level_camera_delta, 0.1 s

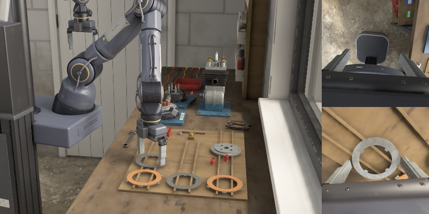R -31 635 1400, 0 100 0, 59 0 -80, 110. L -347 377 1996, 0 100 0, 94 0 -33, 110. Base. Camera 668, 0 31 95, 100 0 0

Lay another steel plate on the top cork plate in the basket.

R500506499500500500500 L500500500500500500500 B500500500
